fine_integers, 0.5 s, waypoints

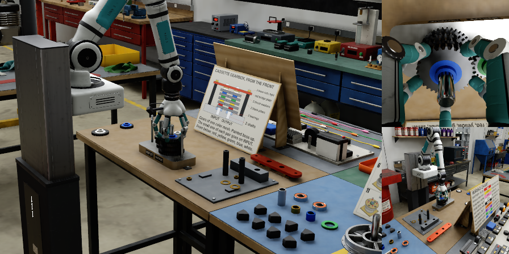R 394 -67 96, 0 0 -100, 84 54 0, 72, tips 0 -44 146, 43 -14 146, 27 36 146, -26 35 146, -41 -14 146. Base. Camera -803 -1834 817, 56 77 -31, 81 -59 2
39444,-6684,9616,15025,27560,53,7224,0,-4433,14591,4283,-1393,14616,2652,3582,14594,-2559,3514,14594,-4113,-1357,14615,0,0,0

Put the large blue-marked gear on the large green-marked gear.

39467,-6693,9563,15020,27553,76,8442,0,-5077,14585,4803,-1554,14655,2921,4026,14639,-2912,3961,14644,-4735,-1515,14648,50,18,8
